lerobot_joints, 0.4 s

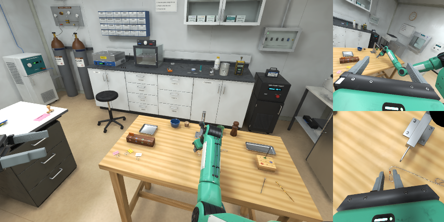R joints 34 6 41 78 -2 -86 -38, 669 -554 34, 46 -3 -89, -7 -100 0, 25. L joints 47 37 -29 108 -65 59 -29, 572 80 424, 5 -99 -11, -98 -8 20, 110. Torso joints 747. Camera 135 -44 704, 76 -42 -50, -49 -87 0
{"right_j1.pos": 34.3, "right_j2.pos": 5.9, "right_j3.pos": 40.9, "right_j4.pos": 78.0, "right_j5.pos": -1.6, "right_j6.pos": -85.8, "right_j7.pos": -37.9, "right_grip.pos": 23, "left_j1.pos": 47.3, "left_j2.pos": 36.7, "left_j3.pos": -28.8, "left_j4.pos": 107.7, "left_j5.pos": -65.2, "left_j6.pos": 59.3, "left_j7.pos": -29.2, "left_grip.pos": 100, "t1.pos": 747.3}

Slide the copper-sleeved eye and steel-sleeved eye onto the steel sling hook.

{"right_j1.pos": 35.2, "right_j2.pos": 6.8, "right_j3.pos": 40.7, "right_j4.pos": 71.9, "right_j5.pos": -1.7, "right_j6.pos": -81.1, "right_j7.pos": -37.1, "right_grip.pos": 23, "left_j1.pos": 47.4, "left_j2.pos": 36.6, "left_j3.pos": -28.9, "left_j4.pos": 107.5, "left_j5.pos": -65.2, "left_j6.pos": 59.3, "left_j7.pos": -29.3, "left_grip.pos": 100, "t1.pos": 747.2}
